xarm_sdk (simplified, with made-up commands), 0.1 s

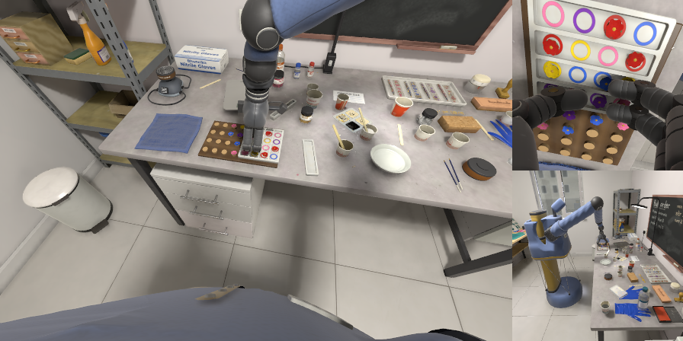R 610 119 34, 6 9 -99, -99 -13 -7, 21, tips 0 -23 159, 15 21 160, -15 21 160. Base. Head 11 53. Camera 128 12 528, 59 12 -80, 19 -98 0
arm.set_servo_cartesian([610.0, 119.2, 33.8, -176.0, 4.5, -82.5])
arm.set_gripper_position(119)
arm.move_thumb(0.0, -22.8, 158.7)
arm.move_index(15.2, 21.0, 160.0)
arm.move_middle(-15.2, 21.3, 160.2)
base.move(0.0, 0.0, 0.0)
head.move(11.2, 53.0)

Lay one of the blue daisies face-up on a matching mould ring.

arm.set_servo_cartesian([609.2, 124.2, 34.8, -174.4, 7.5, -87.3])
arm.move_thumb(0.0, -22.7, 158.7)
arm.move_index(15.2, 21.7, 159.9)
arm.move_middle(-15.2, 20.9, 160.2)
